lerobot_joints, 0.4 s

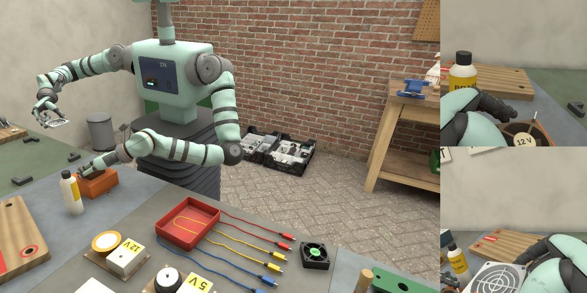R joints 22 74 -23 127 83 -37 77, 436 -174 190, -1 82 -57, 100 1 0, 37, tips 14 5 106, 12 72 106, 5 38 52. L joints 24 32 -36 115 46 -52 88, 455 16 79, 1 -82 -58, -100 -1 0, 70, tips 13 3 105, 17 -79 107, 4 -81 105. Torso joints 283. Base. Camera 889 740 544, -78 -44 -45, -50 86 3
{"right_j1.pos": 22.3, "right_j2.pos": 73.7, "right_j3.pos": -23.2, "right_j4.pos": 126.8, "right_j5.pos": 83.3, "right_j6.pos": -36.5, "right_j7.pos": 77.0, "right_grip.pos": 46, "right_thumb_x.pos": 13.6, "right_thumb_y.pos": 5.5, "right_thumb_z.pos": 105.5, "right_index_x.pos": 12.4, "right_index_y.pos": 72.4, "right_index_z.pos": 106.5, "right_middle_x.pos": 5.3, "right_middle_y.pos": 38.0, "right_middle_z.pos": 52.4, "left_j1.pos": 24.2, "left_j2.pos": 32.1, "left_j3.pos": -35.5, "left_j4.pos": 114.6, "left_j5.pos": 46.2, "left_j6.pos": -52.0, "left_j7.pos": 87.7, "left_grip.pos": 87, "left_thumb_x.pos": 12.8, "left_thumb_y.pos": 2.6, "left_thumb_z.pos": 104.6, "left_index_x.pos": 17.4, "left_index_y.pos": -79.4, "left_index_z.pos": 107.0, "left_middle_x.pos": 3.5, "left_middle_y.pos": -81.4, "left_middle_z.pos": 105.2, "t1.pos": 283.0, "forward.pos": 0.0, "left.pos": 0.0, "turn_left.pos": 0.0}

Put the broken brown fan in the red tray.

{"right_j1.pos": 22.3, "right_j2.pos": 73.7, "right_j3.pos": -23.2, "right_j4.pos": 126.7, "right_j5.pos": 83.3, "right_j6.pos": -36.5, "right_j7.pos": 76.9, "right_grip.pos": 27, "right_thumb_x.pos": 14.0, "right_thumb_y.pos": 22.9, "right_thumb_z.pos": 104.5, "right_index_x.pos": 13.6, "right_index_y.pos": 55.9, "right_index_z.pos": 105.5, "right_middle_x.pos": 5.3, "right_middle_y.pos": 38.0, "right_middle_z.pos": 52.3, "left_j1.pos": 23.9, "left_j2.pos": 31.0, "left_j3.pos": -36.1, "left_j4.pos": 113.3, "left_j5.pos": 44.9, "left_j6.pos": -51.0, "left_j7.pos": 87.1, "left_grip.pos": 75, "left_thumb_x.pos": 12.9, "left_thumb_y.pos": -1.2, "left_thumb_z.pos": 104.5, "left_index_x.pos": 17.3, "left_index_y.pos": -75.9, "left_index_z.pos": 105.3, "left_middle_x.pos": 3.5, "left_middle_y.pos": -74.3, "left_middle_z.pos": 105.2, "t1.pos": 283.1, "forward.pos": 0.1, "left.pos": 0.0, "turn_left.pos": 0.0}
